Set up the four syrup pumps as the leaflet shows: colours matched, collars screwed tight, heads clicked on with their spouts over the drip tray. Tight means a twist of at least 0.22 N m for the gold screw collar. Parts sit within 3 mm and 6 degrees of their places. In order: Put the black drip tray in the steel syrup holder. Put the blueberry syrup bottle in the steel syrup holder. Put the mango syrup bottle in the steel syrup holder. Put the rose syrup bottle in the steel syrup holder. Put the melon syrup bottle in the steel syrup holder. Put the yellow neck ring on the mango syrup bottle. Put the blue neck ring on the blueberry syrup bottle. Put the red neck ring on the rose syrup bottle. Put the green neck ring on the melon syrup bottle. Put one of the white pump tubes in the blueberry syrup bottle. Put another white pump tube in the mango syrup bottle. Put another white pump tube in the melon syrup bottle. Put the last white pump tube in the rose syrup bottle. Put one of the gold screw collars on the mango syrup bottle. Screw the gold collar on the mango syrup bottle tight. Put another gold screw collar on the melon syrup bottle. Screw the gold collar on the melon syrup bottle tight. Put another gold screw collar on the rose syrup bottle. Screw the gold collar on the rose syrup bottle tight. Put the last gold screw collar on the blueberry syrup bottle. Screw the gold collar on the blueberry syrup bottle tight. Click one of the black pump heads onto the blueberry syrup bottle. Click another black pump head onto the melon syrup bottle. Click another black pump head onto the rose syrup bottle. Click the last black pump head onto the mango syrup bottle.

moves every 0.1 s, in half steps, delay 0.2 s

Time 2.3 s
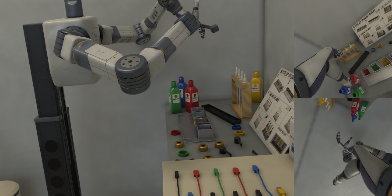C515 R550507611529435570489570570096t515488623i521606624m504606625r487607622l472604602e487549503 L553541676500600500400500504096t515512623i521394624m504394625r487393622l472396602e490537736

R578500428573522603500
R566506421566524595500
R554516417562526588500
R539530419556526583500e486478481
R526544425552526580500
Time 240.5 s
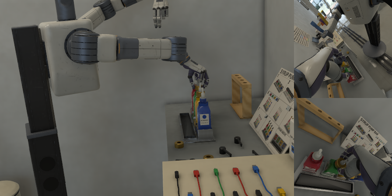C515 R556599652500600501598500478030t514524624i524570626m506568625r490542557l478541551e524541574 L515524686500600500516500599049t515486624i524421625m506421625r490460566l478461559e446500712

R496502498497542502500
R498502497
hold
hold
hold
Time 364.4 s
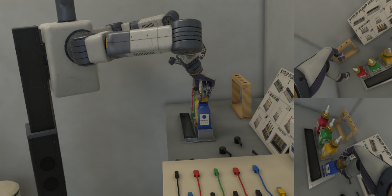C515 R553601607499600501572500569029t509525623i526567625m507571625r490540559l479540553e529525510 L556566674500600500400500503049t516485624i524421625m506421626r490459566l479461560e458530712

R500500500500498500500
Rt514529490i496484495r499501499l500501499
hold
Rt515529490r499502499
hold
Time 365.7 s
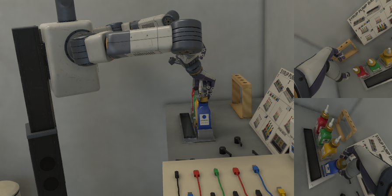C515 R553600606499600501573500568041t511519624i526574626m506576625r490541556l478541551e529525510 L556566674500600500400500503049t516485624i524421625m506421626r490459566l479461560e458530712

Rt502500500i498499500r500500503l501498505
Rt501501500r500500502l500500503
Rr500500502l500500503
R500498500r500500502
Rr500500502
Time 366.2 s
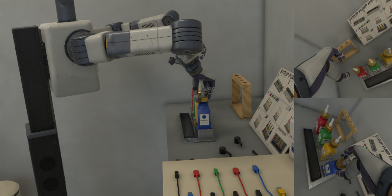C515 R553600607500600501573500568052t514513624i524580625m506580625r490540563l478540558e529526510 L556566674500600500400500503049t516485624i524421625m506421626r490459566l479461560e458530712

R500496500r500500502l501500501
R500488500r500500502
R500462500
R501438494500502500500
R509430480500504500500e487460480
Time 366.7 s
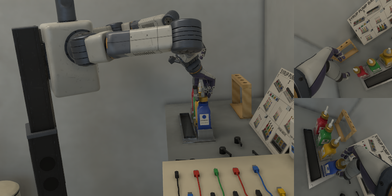C515 R553599607499600501573500568052t514513624i524580625m506580625r490540566l479539560e529525510 L556566674500600500400500503049t516485624i524421625m506421626r490459566l479461560e458530712

R521446461500510500500
R536490437500520500500
R545532420498526501500
R551554412498526501500
R549556415500522500500e479522454
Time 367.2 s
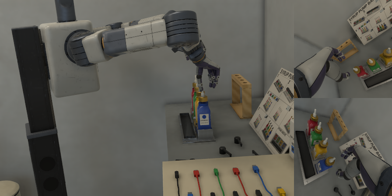C515 R559588597500600501580500560052t514513624i524580625m506580625r490540566l479539560e525519503 L556566674500600500400500503049t516485624i524421625m506421626r490459566l479461560e458530712

R547558417500522500500
R547556417499522498500
R548558414499522498500
R547556417500520500500
R549558415500520500500e485520476
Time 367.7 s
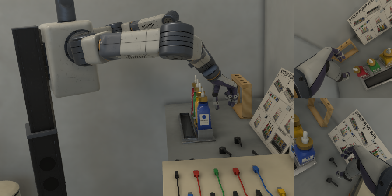C515 R570602576500600500590500544052t514513624i524580625m506580625r490540566l479539560e520526491 L556566674500600500400500503049t516485624i524421625m506421626r490459566l479461560e458530712

R549556415499520498500e488518484
R547556417499522498500e490520487
R545556418500524500500e497520495
R547560417500526500500
R544562423500526500500
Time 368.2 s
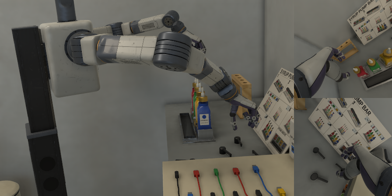C515 R584618552500600500597500524052t514513624i524580625m506580625r490540566l479539560e516532486 L556566674500600500400500503049t516485624i524421625m506421626r490459566l479461560e458530712

R534556441499518498500
R522548460497510499500
R511526479
hold
hold
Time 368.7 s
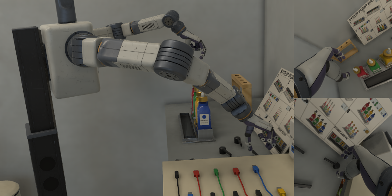C515 R593632536500600500600501508052t514513624i524580625m506580625r490540566l479539560e516538487 L556566674500600500400500503049t516485624i524421625m506421626r490459566l479461560e458530712

hold
hold
R499524503502498499500t501508500i500492500m500492500
R499544506502496499500t501512500i500488500m500488500
R499548503t500512500i500488500m500488500
R501536502t500511500i500488500m500488500
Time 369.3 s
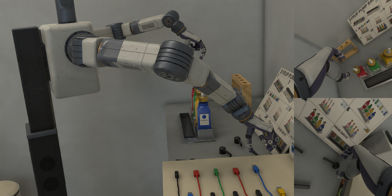C515 R593634536500600500600500509049t515515624i524579625m506579625r490540566l479539560e517540487 L556566674500600500400500503049t516485624i524421625m506421626r490459566l479461560e458530712

R500520500t500510500i500490500m500490500
Rt500506500i500495500m500495500
Rt500501499i500500499m500499499
R499502498t501508497i499497498m500496497r500500499l500500499
Rt501516495i499493498m500492496r500500497l500500497
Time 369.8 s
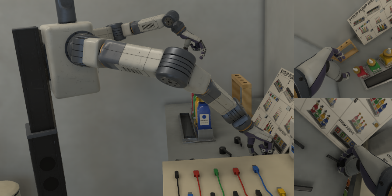C515 R593642537500600500600500510020t515528625i524563626m506564626r490540566l479539560e518544490 L556566674500600500400500503049t516485624i524421625m506421626r490459566l479461560e458530712

Rt502520494i499491498m500490496l501500497
Rr500500497
Ri498491497m499490496r500500497l501501498
Rl500500498
Rt501519494r500500497l500500498
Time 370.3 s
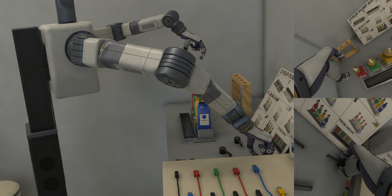C515 R592642536500600500600500510018t516530624i524562625m507563625r490540563l479539557e518544490 L556566674500600500400500503049t516485624i524421625m506421626r490459566l479461560e458530712

Rr500500497l500500498
hold
R501496502r500501498l500501498
R497476507500496500500
R491452515500490500500
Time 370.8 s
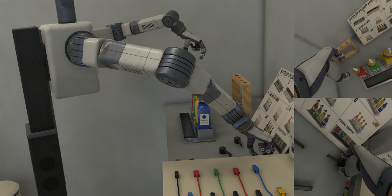C515 R592642536500600500600500510018t515529624i523562625m506563625r490540559l479540554e518544490 L556566674500600500400500503049t516485624i524421625m506421626r490459566l479461560e458530712

R483440529500480500500r500501499l500501498e491462482
R476444541500474500500e494460487
R472448550500468500500
R472450553501466502500r500501499
R469448557501464502500
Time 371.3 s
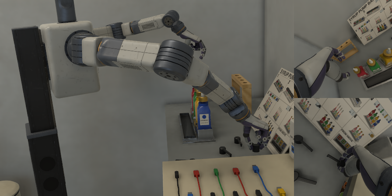C515 R589631542501600500598499522018t515529624i523562625m506563625r490541557l478541551e516538487 L556566674500600500400500503049t516485624i524421625m506421626r490459566l479461560e458530712

R465444562500462500500
R461442567500462500500r499501499
R461442569501464502500e502482503
R462442571501464502500
R462442568500464500500
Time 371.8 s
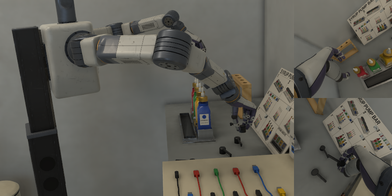C515 R582618556501600500587499550018t515529624i523562625m506563625r490542556l478541551e516530486 L556566674500600500400500503049t516485624i524421625m506421626r490459566l479461560e458530712

R462440568500464500500
R461442569501464502500
R460440572501462502500
R462442568500462500500
R462440568500464500500e516478530
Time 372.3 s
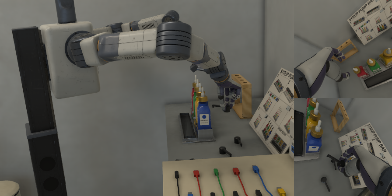C515 R570601576500600501563499577018t515529624i523562625m506563625r490543556l478542551e518525489 L556566674500600500400500503049t516485624i524421625m506421626r490459566l479461560e458530712

R462442568500464500500e518476536
R464450563500464500500e518482536
R467454561500462500500
R472462550501462502500
R475474544501464502500
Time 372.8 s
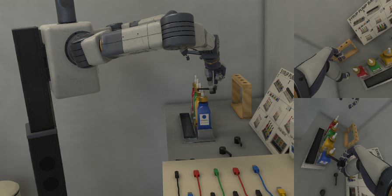C515 R561586594501600500534499594018t515529624i523562625m506563625r490543556l478542551e522519497 L556566674500600500400500503049t516485624i524421625m506421626r490459566l479461560e458530712

R478488540500470500500
R478502537500478500500
R487506525500488500500
hold
hold
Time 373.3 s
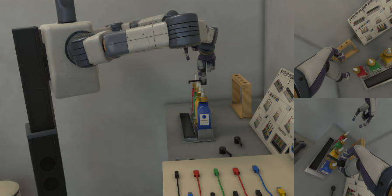C515 R554581605500600500506500600018t515529624i523562625m506563625r490543556l478542551e526521505 L556566674500600500400500503049t516485624i524421625m506421626r490459566l479461560e458530712

R499500498501500502500
R500500500t500519494m500491497
hold
Rt501521493i499490497m500490496
R500504500500502500500t502522492m500488495
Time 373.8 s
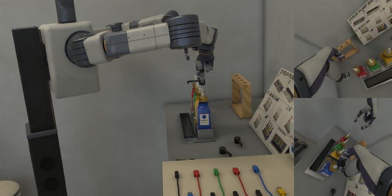C515 R553581607499600501504499600018t515529624i523562625m506563625r490543556l478542551e527521506 L556566674500600500400500503049t516485624i524421625m506421626r490459566l479461560e458530712

R499510498500504500500t502523492i499489496
R499512498500504500500
R500512500500504500500e499492503
R500512500e500492504
R500512500e501502502
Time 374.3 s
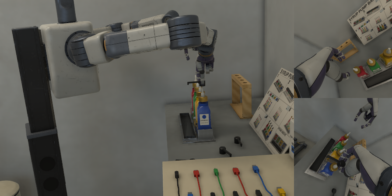C515 R553583606499600501506499600018t514530624i524561625m506564625r490543556l478542551e527522506 L556566674500600500400500503049t516485624i524421625m506421626r490459566l479461560e458530712

R500512500
R502512499t504523492i498490497
R500514500
R500516500
R500518500
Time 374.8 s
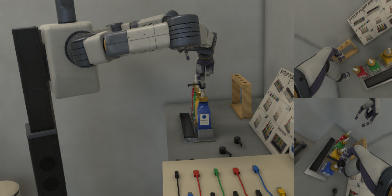C515 R553585607499600501507499600017t513530624i524561625m506564625r490543556l478542551e527521507 L556566674500600500400500503049t516485624i524421625m506421626r490459566l479461560e458530712

R500520500
R500522500
R502526499
R502530499
R500528500
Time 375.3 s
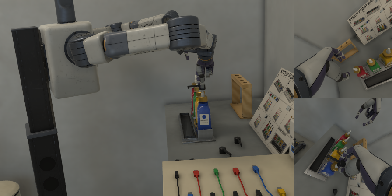C515 R553587607500600501507499600017t514530624i524561625m506563625r490543556l478542551e527522507 L556566674501600500400501503049t516485624i524421625m506421626r490459566l479461560e458530712

R503502501500500500500
R502500499498500501500
hold
hold
R500504500
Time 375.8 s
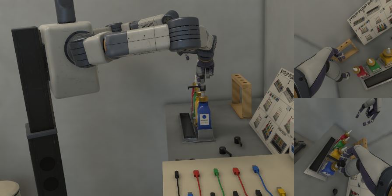C515 R553588607500600501507499600017t515530624i524561625m506563625r490543556l478542551e527523507 L556566674500600500400500503049t516485624i524421625m506421626r490459566l479461560e458530712

hold
hold
R500500500
R499496498
R500494500
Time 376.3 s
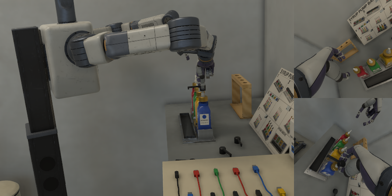C515 R553588607500600501507499600017t515530624i524561625m506563625r490543556l478542551e527523507 L556566674500600500400500503049t516485624i524421625m506421626r490459566l479461560e458530712

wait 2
Rt502520493
R500494500t501509498i499496499m500495498
R500492500t500499500i500501500m500501500
R500488500t500497500i500503500m500503500
R499470498t500496500i500504500m500504500
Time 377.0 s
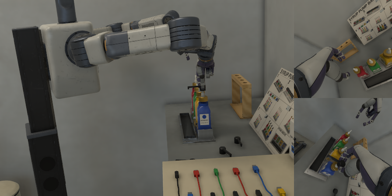C515 R553587607500600501507499600018t515530624i524561625m506564625r490543556l478542551e527523507 L556566674500600500400500503049t516485624i524421625m506421626r490459566l479461560e458530712

R501456490t500493500i500510500m500508500r500498502l500499501
R514458458t500495500i500508500m500506500r500498506l501498505
R528474424498500501500i499505500r500500505l500499504e477494451
R537488401r500500503l501498504
R539496396r500500502l501499504
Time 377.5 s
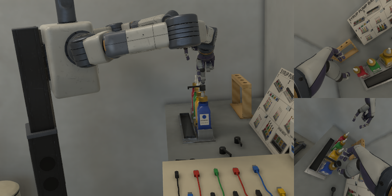C515 R554579603500600501507499600034t515522624i525571625m506571626r490541558l478540552e525521503 L556566674500600500400500503049t516485624i524421625m506421626r490459566l479461560e458530712

R539502393497500499500r500500502l501499504
R536504400r500500502l500501503e469514451
R531504414r500500502l500500502e473508460
R524504433r500500502l500500501e481506474
R514504463e489502486
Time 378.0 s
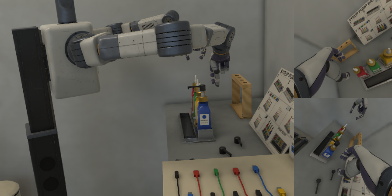C515 R564578577500600500507500600036t514521624i524572625m506572625r490541563l479539559e517524488 L556566674500600500400500503049t516485624i524421625m506421626r490459566l479461560e458530712

Rr500500501
R500500500r500499501
hold
B499499499
B497493492
